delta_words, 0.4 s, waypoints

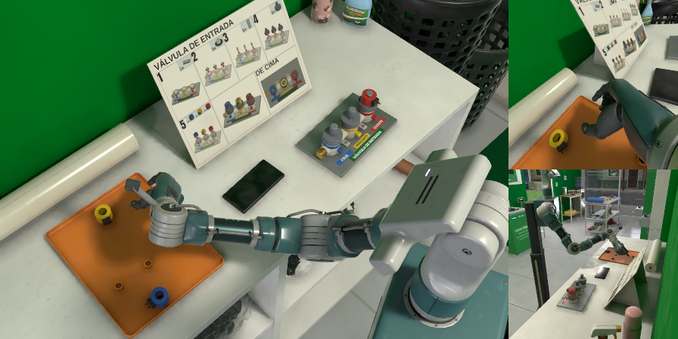R -250 1141 754, -64 70 32, 46 2 89, 34, tips 15 13 124, 15 81 125, 6 43 74, -10 41 66, -21 39 59. Base. Camera 2127, 0 81 58, 100 -1 0

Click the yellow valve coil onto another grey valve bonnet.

R left 70 down 8 near 37 ccw 1 open 1t500500500i500500500m500500500r500500500l500500500 B500500500
